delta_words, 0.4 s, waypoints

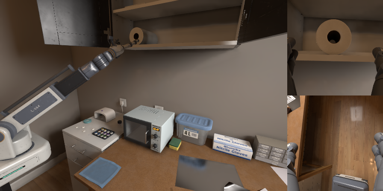R -297 280 -43, 66 75 6, -37 39 -84, 126, tips 0 -75 146, 12 74 147, -12 74 147. L -104 -88 884, 47 -48 74, 85 2 -53, 126, tips 0 75 145, 12 -74 146, -12 -74 147. Camera 612, 0 28 96, 100 -1 0

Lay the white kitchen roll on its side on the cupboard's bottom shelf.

done
